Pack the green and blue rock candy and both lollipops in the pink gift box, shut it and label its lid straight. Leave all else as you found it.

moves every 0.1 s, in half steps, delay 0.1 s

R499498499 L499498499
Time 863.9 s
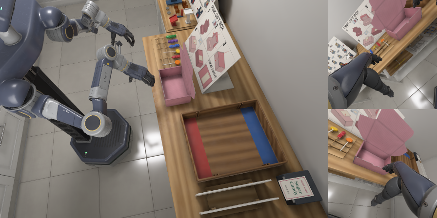C562 R464703398500600500600500497096t515488623i521606624m504606625r487607622l472604602e430670322 L432703465500600500400500504096t515512623i521394624m504394625r487393622l472396602e370703513

hold
Li501500500r500511501l500502501
R497500497 Li502500500m501500500r500542494l502524507
Li502500500m502500500r502563467l506554496
Lr503550448l507560468
Ll505537455
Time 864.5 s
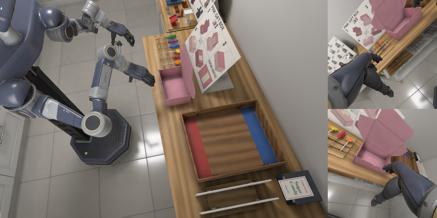C562 R464703397500600500600500497096t515488623i521606624m504606625r487607622l472604602e430670322 L432703465500600500400500504096t515512623i523395624m505394625r488451601l476439605e370703513

Ll501510465
Ll500500486
Lr500499495l500499494
L496500499
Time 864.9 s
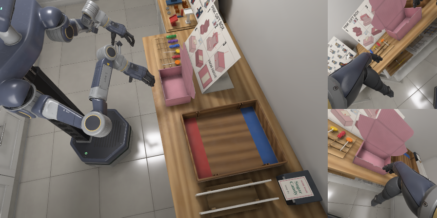C562 R464703397500600500600500497096t515488623i521606624m504606625r487607622l472604602e430670322 L432703465500600500400500504096t515512623i523394624m506394625r490461570l478462562e370703513

L496502499
L494508500500500503500
L490514501498498507500
L486520505498498510500
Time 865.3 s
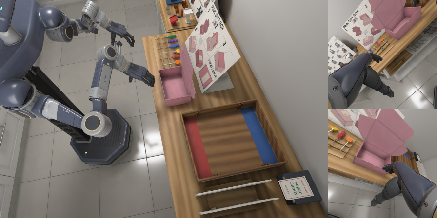C562 R464703397500600500600500497096t515488623i521606624m504606625r487607622l472604602e430670322 L431705465498600500400498504096t515512623i523394624m506394625r490460566l479461560e369704512

L483526505498500510500e475508497
L479530504497500511500e469508497
L474536502496498513500e468512492
L472540502495498515500e466516488
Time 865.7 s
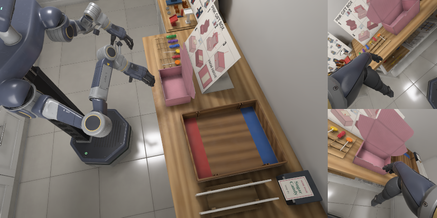C562 R464703397500600500600500497096t515488623i521606624m504606625r487607622l472604602e430670322 L427711466490599498401490503096t515512623i523394624m506394625r490460566l479461560e362707511

L467544501494500517500e464516482
L465546498493500518500e458518482
L461548494490500518500e458518479
L458550488487500521500e457520475
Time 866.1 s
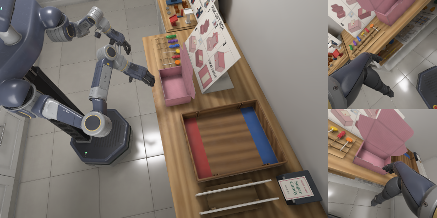C562 R464703397500600500600500497096t515488623i521606624m504606625r487607622l472604602e430670322 L420722466476597492403477503096t515512623i523394624m506394625r490460566l479461560e352711507

L456550481486500520500e457522470
L455548474484502518500
L454546467481504518500
L455544460478504518500
